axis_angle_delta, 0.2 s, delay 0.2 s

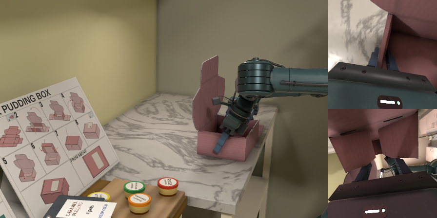R 452 -93 81, 4 97 -24, -100 4 0, 65. L 471 100 35, 41 14 -90, -3 -99 -17, 21. Base. Camera 190 1359 549, 34 -90 -29, -93 -36 1

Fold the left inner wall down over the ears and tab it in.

right position: 0.3 0.0 -1.2; rotation: -0.76 -0.57 -0.32 1.0; gripper: 6.4
left position: 0.2 -0.6 -0.4; rotation: 0.93 0.37 -0.01 0.5; gripper: 1.6
base: 0.0 0.0 0.0
